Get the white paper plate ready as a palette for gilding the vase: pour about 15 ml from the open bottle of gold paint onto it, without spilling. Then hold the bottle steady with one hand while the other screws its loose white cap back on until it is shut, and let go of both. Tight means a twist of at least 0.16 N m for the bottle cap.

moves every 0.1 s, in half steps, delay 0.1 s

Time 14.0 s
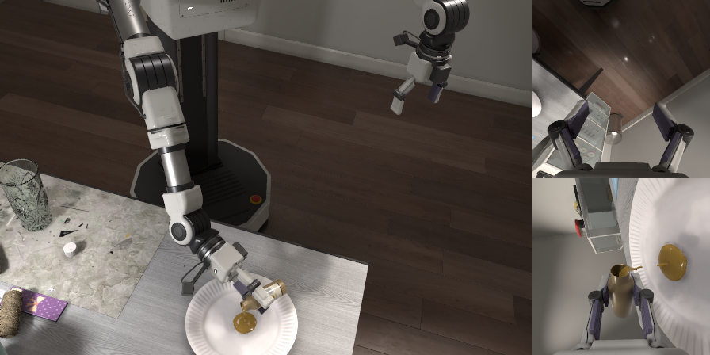C545 R516722379572526436485596523032e453652466 L597668476500600500588500548096e562582541

hold
hold
R498496504503502498500
R498496504505502494500
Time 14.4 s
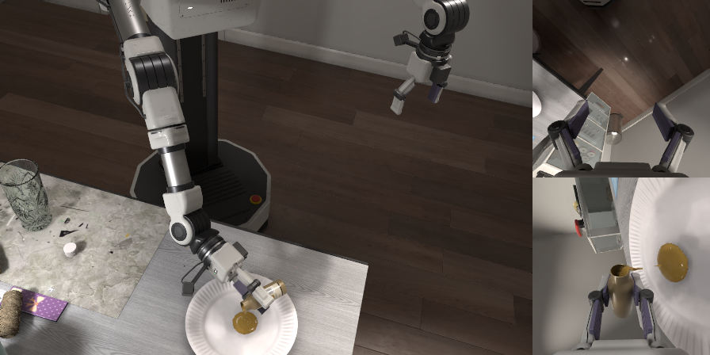C545 R516722379572526436485596523032e453652466 L597668476500600500588500548096e562582541

hold
hold
hold
hold
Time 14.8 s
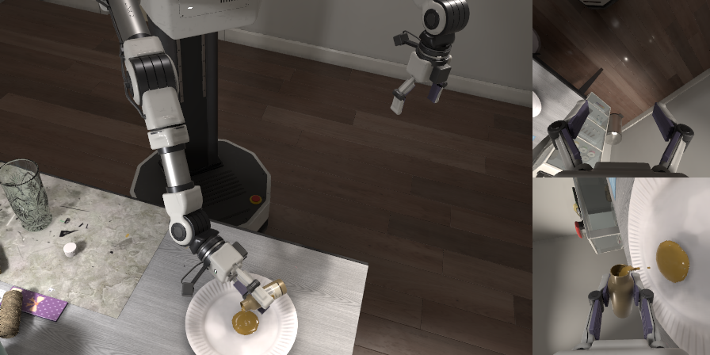C545 R516722379573526436488596525032e453653466 L597668476500600500588500548096e562582541

hold
hold
hold
hold
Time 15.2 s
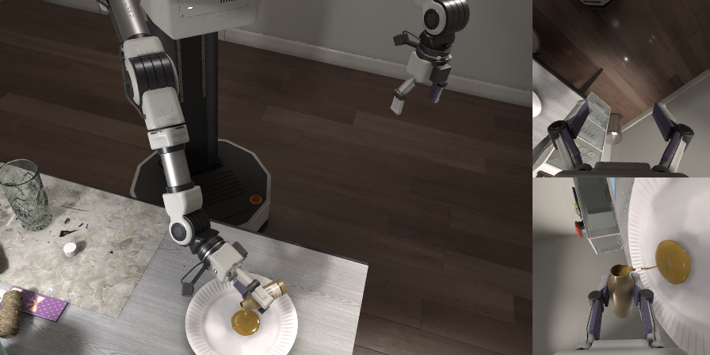C545 R516722379573526436488596525032e453653466 L597668476500600500588500548096e562582541

hold
hold
hold
hold
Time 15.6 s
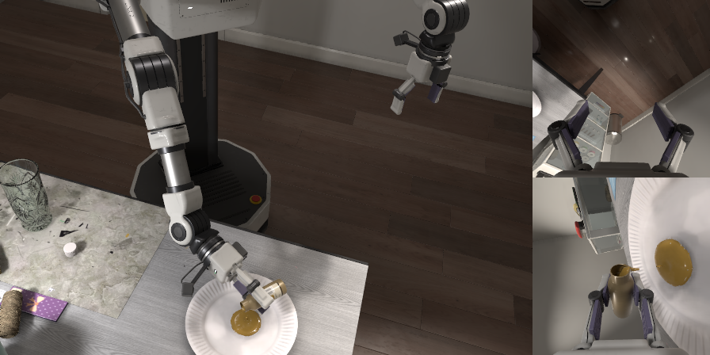C545 R516722379573526436488596525031e453653466 L597668476500600500588500548096e562582541

hold
hold
hold
hold
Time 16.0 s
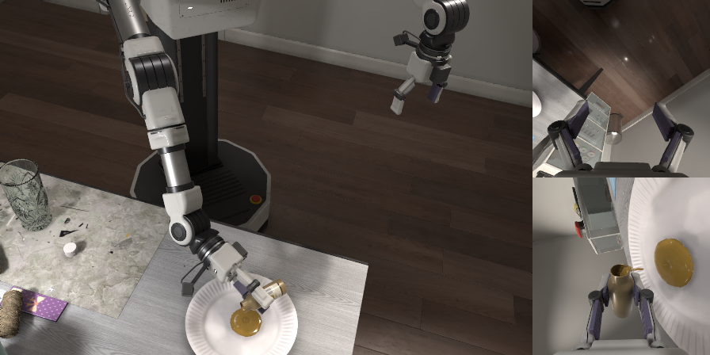C545 R516722379573526436488596525031e453653466 L597668476500600500588500548096e562582541

hold
hold
hold
R498496504498500501500
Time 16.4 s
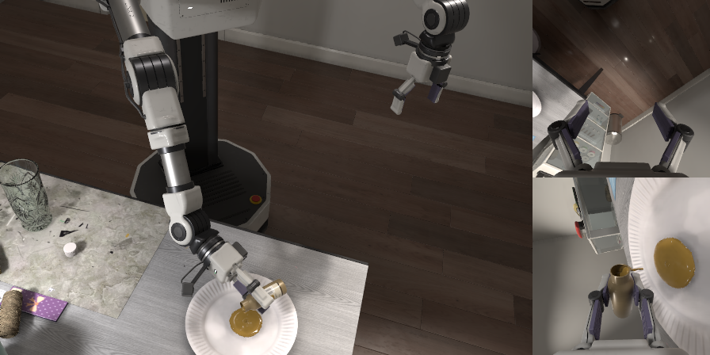C545 R516722379573526436488596525031e453653466 L597668476500600500588500548096e562582541

R498496504490496510500
R499494506478492521500
R499490508464488532500
R497486510455484540500
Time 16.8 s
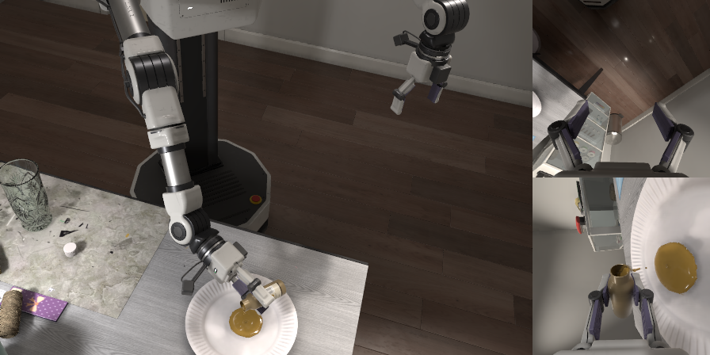C545 R516722379572526436477596514031e453652466 L597668476500600500588500548096e562582541

R496482508450482544500
R495480506450482544500
R495480504459484535500
R497482502470488527500
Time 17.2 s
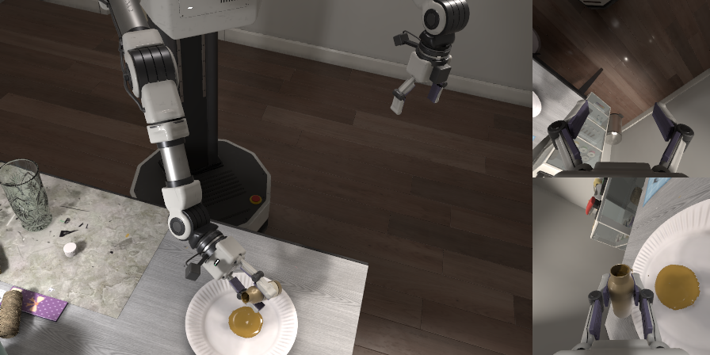C545 R515718380572526436450584478031e454647465 L597668476500600500588500548096e562582541

R497488502483494515500
hold
hold
R498498504500500500500
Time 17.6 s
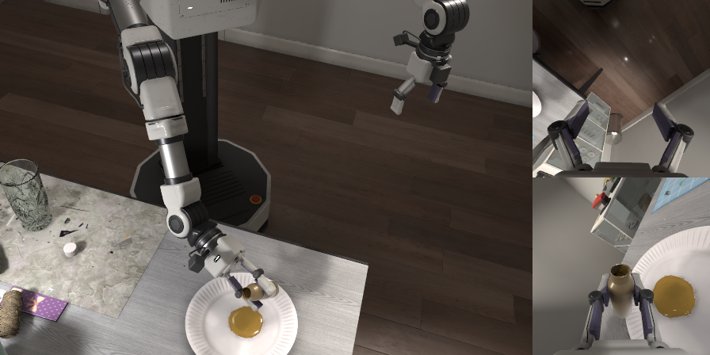C545 R515717380572526436444576468031e453645465 L597668476500600500588500548096e562582541

hold
hold
hold
hold
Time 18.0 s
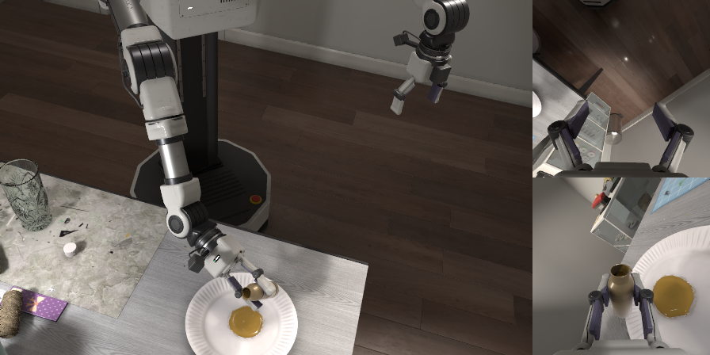C545 R515717380572526436444576468031e453645465 L597668476500600500588500548096e562582541

hold
hold
R500496503498498501500 L497500502
R498492507490496507500 L490504500501496504500
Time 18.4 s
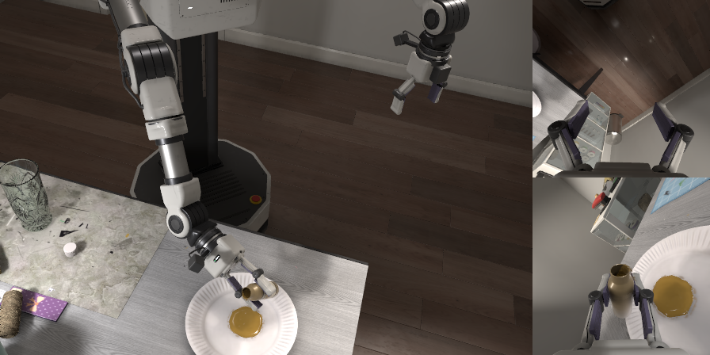C545 R515717380572526436444576468031e453645465 L597668476500600500588500548096e562582541

R493488515482494516500 L478512497502490513466
R490480527469486525500 L461526491505482524500
R487476539458478533500 L443538487506474535500
R484476559452466533500 L426550480507466544500
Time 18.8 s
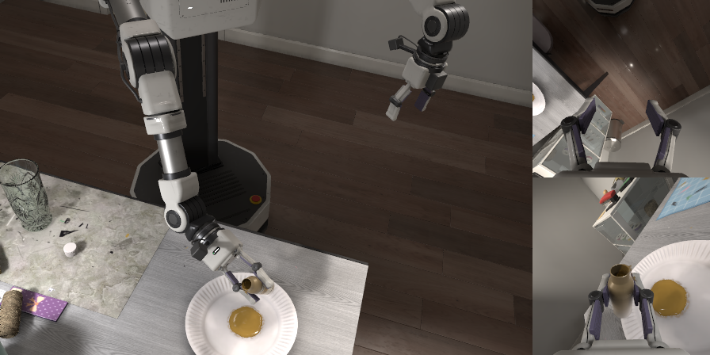C545 R513714383573526437437561452031e453641464 L592672474488599502582509556068e563585539

R485482575454458526500 L415554475509460550500
R488488593461448518500 L411558473510458555500
R490494601468444511500 L411558473508458556500
R491498606475440506500 L412556475508458556500
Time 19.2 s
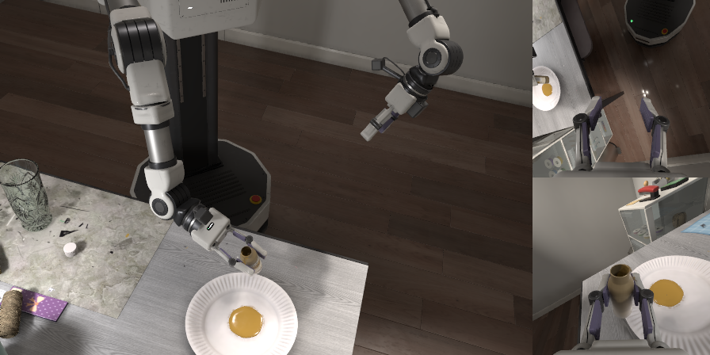C545 R510712399585523453448532421031e449631462 L575683468455589501557528577062e565599532

R490498609475440506500 L412556475508458556500
R489498610475438506500 L411556473510456557500
R487500608476440508500 L413558472510456557500
R489500600478444507500 L413556472508456556500
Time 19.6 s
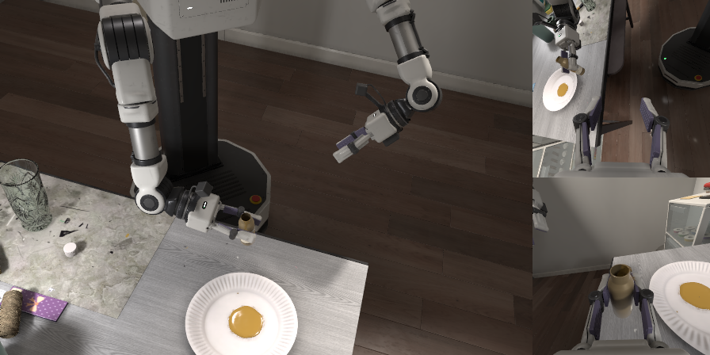C545 R508712420597522486483514402031e444629461 L557695462426566489519537591062e566613528

R491498586482452506500 L416556473510456555500
R493498565486464505500 L416556473510456555500
R495500541491476501500 L416556473508456556500
R498500521496486501500 L416556473508456556500
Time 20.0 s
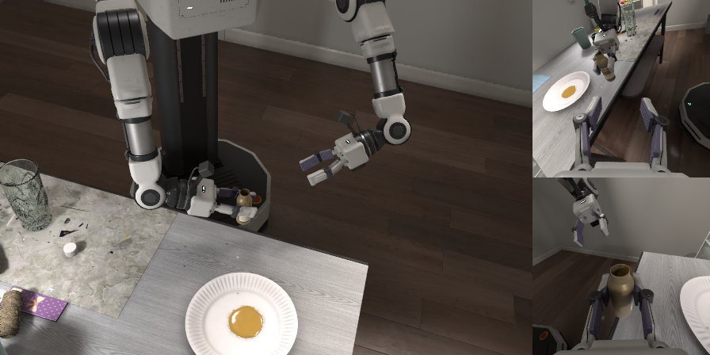C545 R507712436596525511511501401031e442626460 L540706456412537469479529593062e564628524

L418556473509456553500
L427550474508460549500
L437542479508466541500
L453530487505474531500
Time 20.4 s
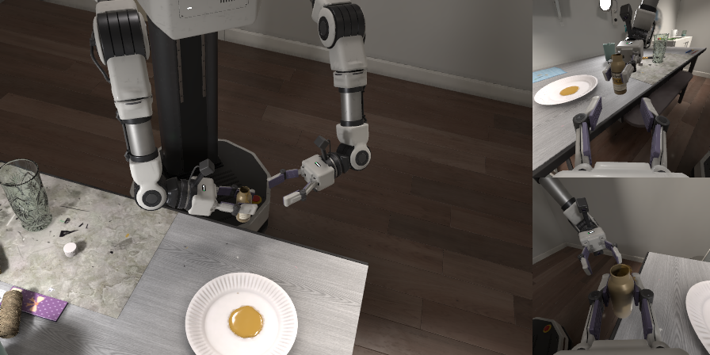C545 R507712437596526515515500401031e442626460 L524717450416509446446509584062e556645522

L470518492503482520500
L480508493
L481502487
L470498480
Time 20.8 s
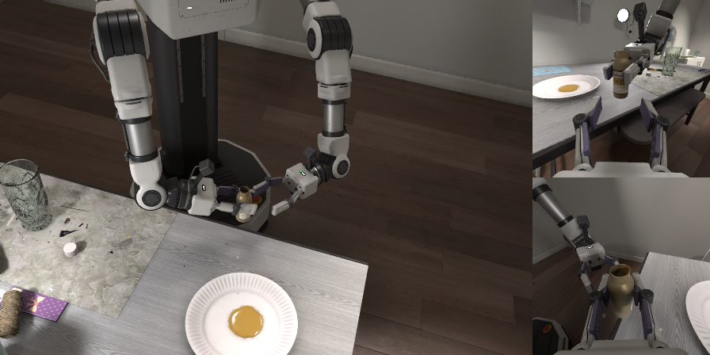C545 R507712437596526515515500401031e442626460 L518721447422500438438500578062e550653521

L459498471
L451496464
L447498462
L454496467
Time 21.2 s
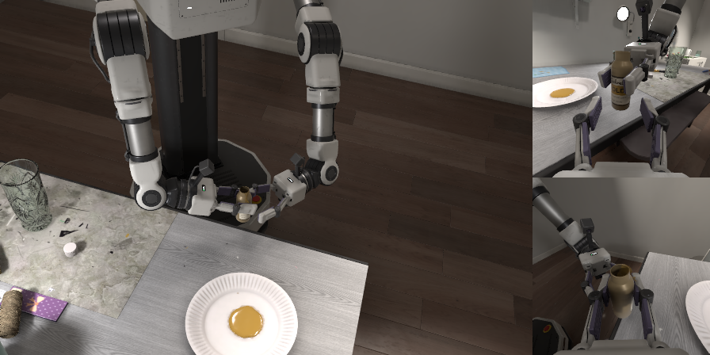C545 R507712437596526515515500401031e442626460 L509721440422500438438500578062e545657521

L465498476
L481496487
L488498494
hold
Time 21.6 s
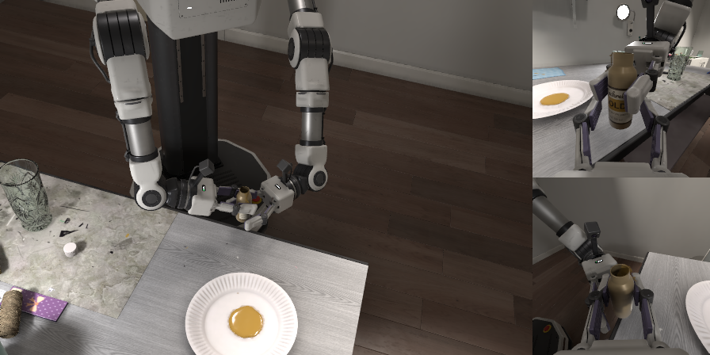C545 R507712437596526515515500401031e443626460 L502721435422500438438500578062e539661521

L498498501500498500460
L501498504500500500460
L501496504500500500460
L501496504500500500460
